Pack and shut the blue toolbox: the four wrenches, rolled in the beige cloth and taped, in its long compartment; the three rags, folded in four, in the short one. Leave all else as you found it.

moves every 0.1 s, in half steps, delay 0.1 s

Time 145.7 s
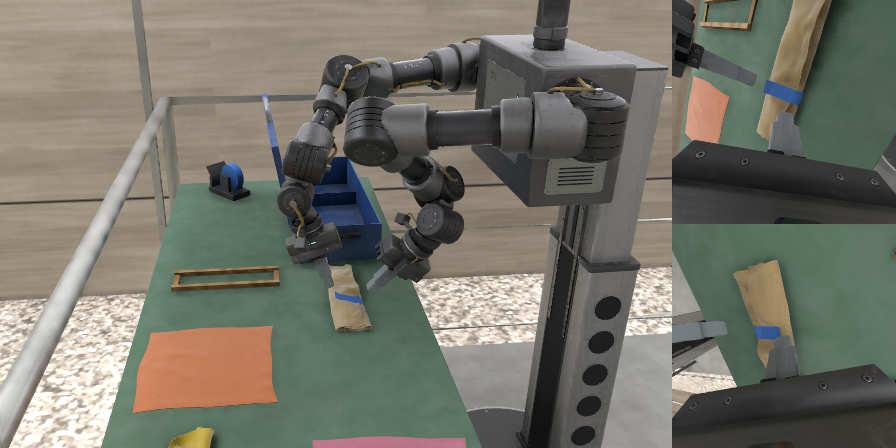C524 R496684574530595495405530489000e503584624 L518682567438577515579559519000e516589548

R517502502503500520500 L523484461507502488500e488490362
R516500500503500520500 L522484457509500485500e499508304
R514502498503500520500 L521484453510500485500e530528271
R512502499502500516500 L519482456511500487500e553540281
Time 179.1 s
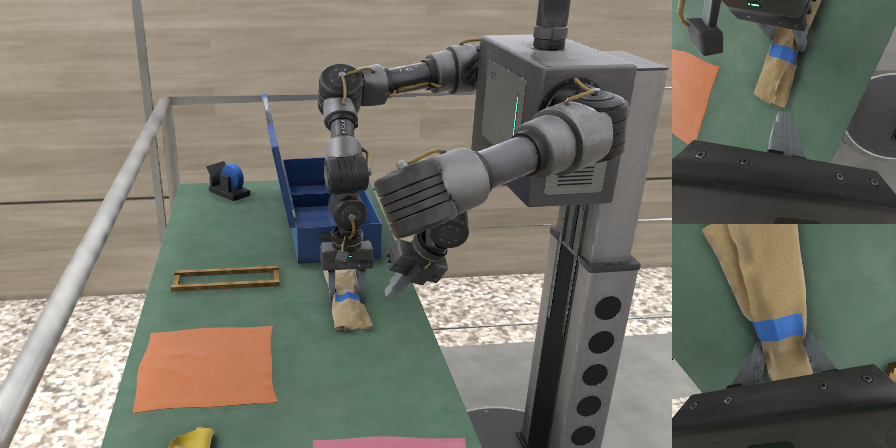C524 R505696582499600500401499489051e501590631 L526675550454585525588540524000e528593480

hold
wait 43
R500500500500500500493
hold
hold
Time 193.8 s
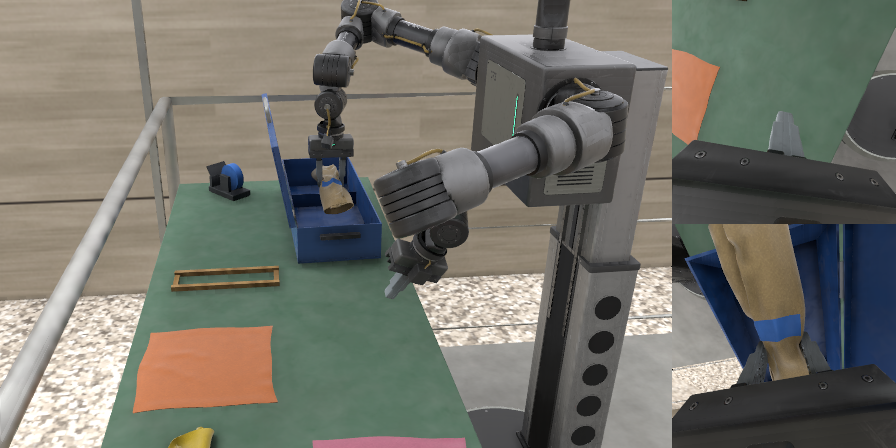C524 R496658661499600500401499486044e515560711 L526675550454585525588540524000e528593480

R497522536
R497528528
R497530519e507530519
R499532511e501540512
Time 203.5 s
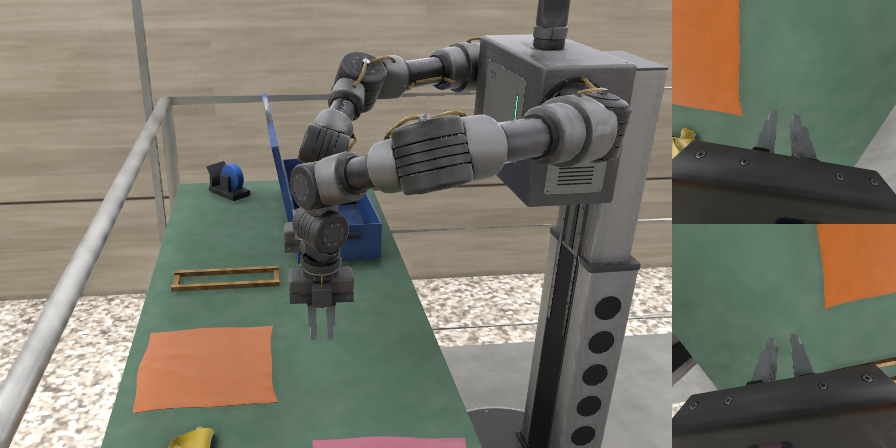C524 R487673556500600500400500494019e511580608 L493673509500600501600500506018e532575473

B516500505
B531500510
B542501514
B546501515
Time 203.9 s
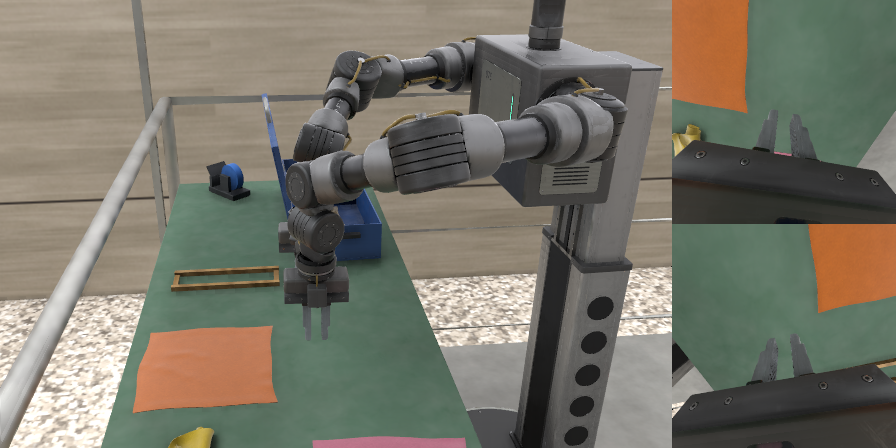C524 R482672554499600499400499493019e504580606 L489672507499600500600501508018e527575470

B542500512
B530500508
L509492504 B515500506
hold
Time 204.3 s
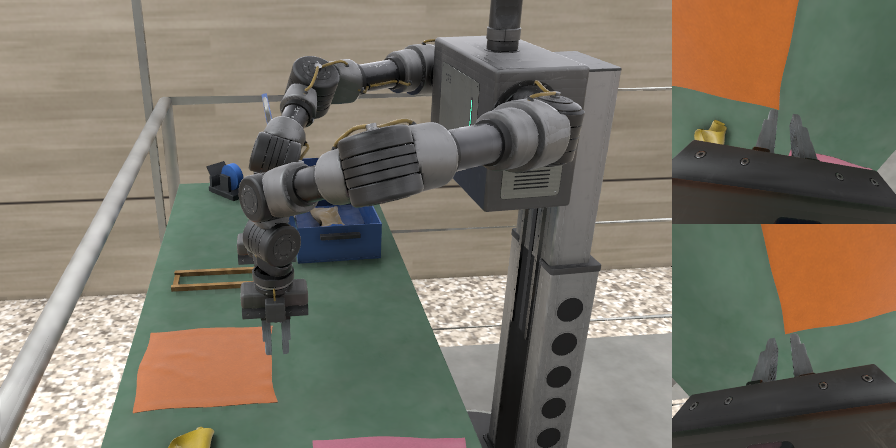C524 R464674545501600500401501489019e487580599 L472674499501600501599499511018e515575465

hold
hold
hold
hold
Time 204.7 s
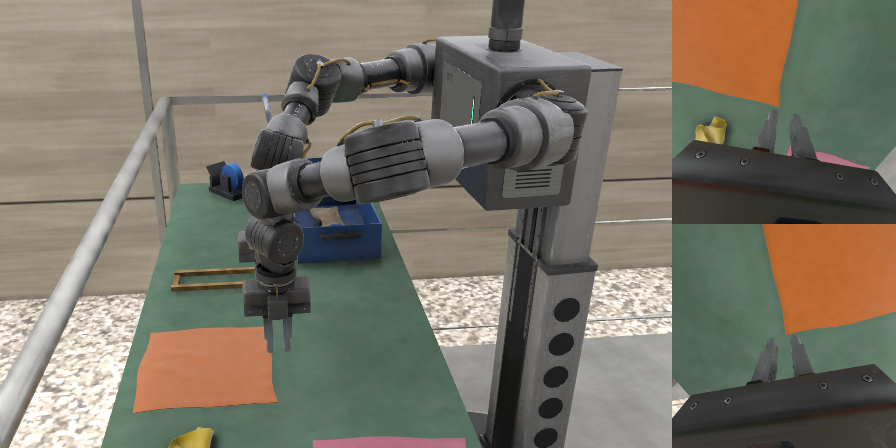C524 R466672545499600500401499489019e486579599 L474672498500600501599500512018e515574464

hold
hold
hold
R499512502 L498512501
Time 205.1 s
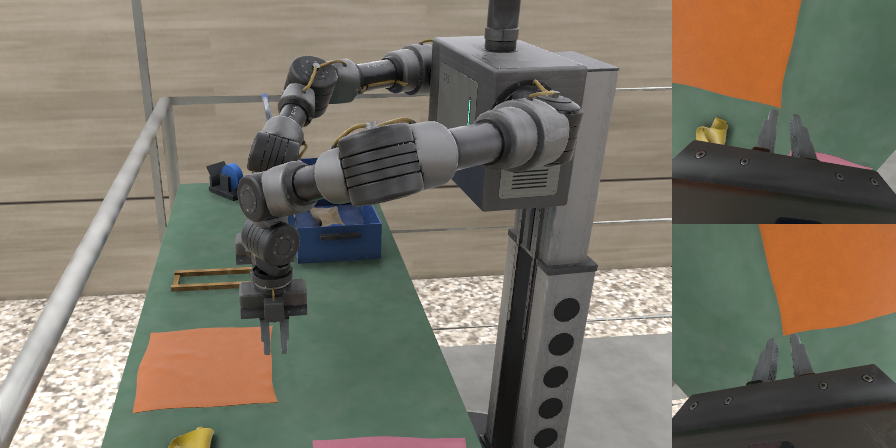C524 R465673545500600500401500489019e486580599 L473673498500600501599500512018e515575464

R492530502 L490530501
R490544503 L484544500
R491548505 L484548500498502501500
R493550504 L486550502
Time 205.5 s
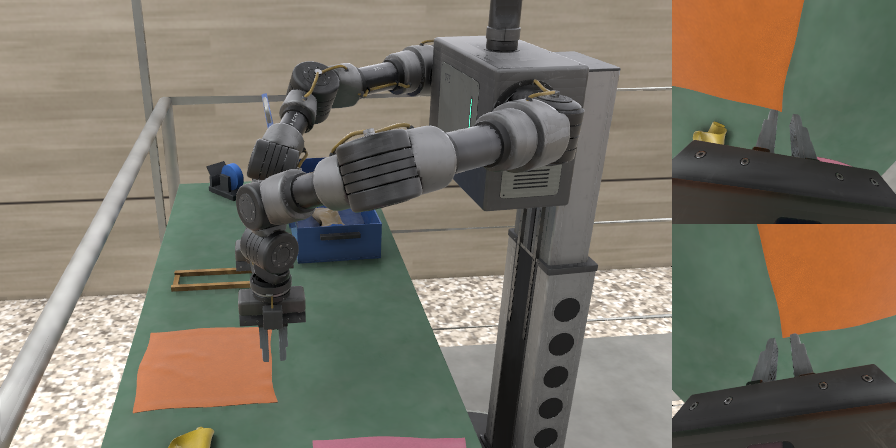C524 R464678546500600500401500489019e486584598 L471678498500600501599500512018e513578466

R495550505 L485548500
R497546503 L488544501
R494540502 L492538500
R496530501500502500500e513532493 L496528499
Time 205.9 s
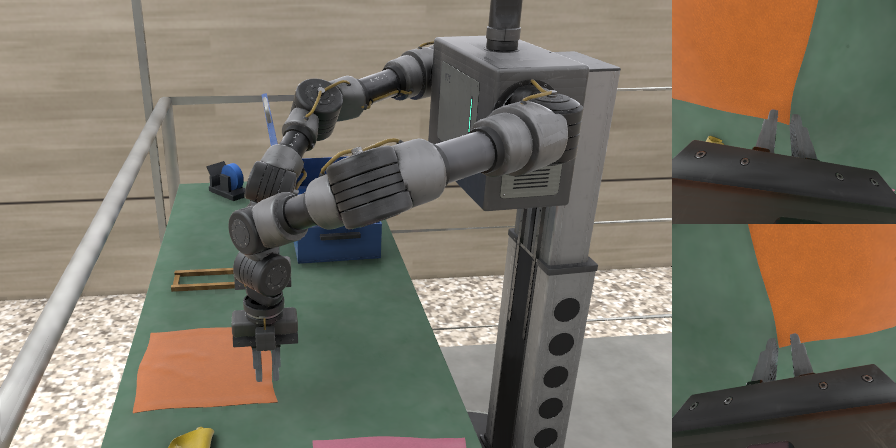C524 R463689547500600500401500489019e489592596 L468689498500600500599500511018e510586470

R500522500e511530495 L500522500
R501516498499500502500e507532496 L501516502
R500514500501500502500e512530497 L502516501
R501512504e510520497 L500512500
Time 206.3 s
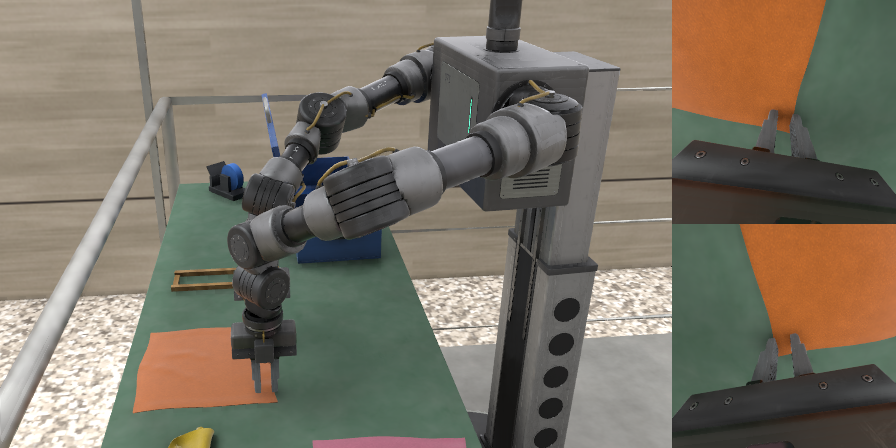C524 R462694546500600499401500489019e491599595 L468694498500600500599500511018e510590471

R502508501e506510500 L500508500
Re502502501
hold
hold
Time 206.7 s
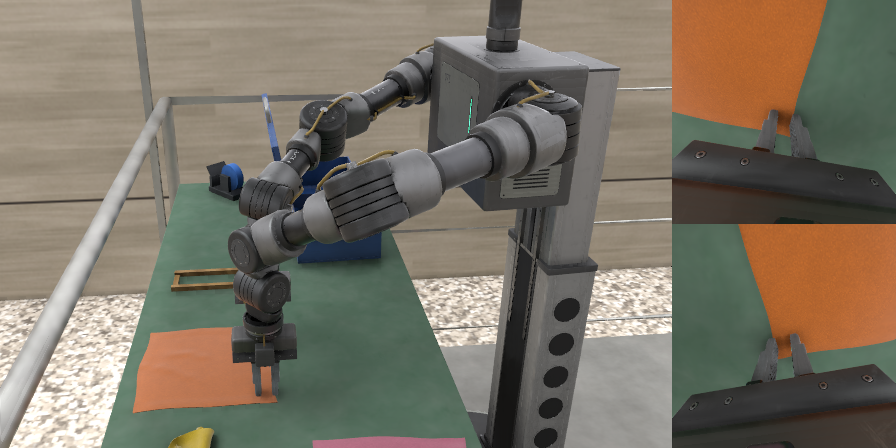C524 R462696547499600500401499489019e492602594 L468696498500600500599500511018e510591471

hold
R498500501500500500497 L500502500500500500497
hold
hold
hold
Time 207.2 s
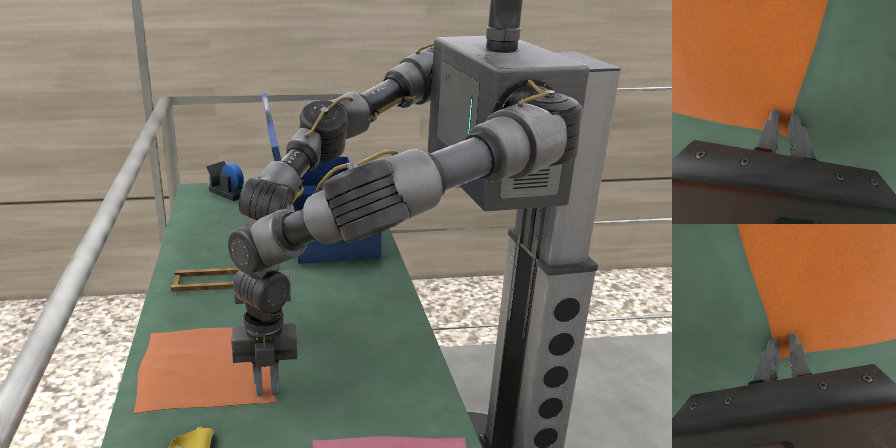C524 R462696547499600500401499489016e492602594 L468696498500600500599500511015e510591471

R500500500500500500497 L498502499500500500497
L496502499
R498500501500500500497 L496502499500500500497
R496500501 L496502499
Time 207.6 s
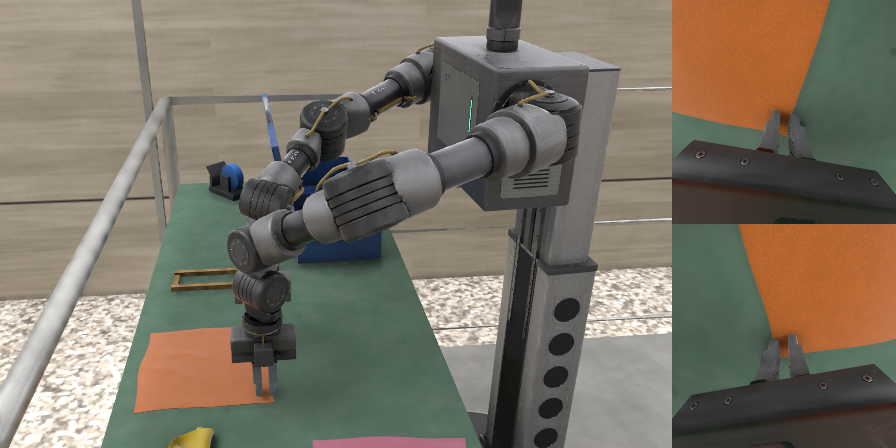C524 R462696547499600500401499489010e492602594 L467696498500600500599500511010e509591472

R496500501498500501497 L494502500500500500497
R496500501 L494502500
R494500502500500500495 L494502500500500500495
hold
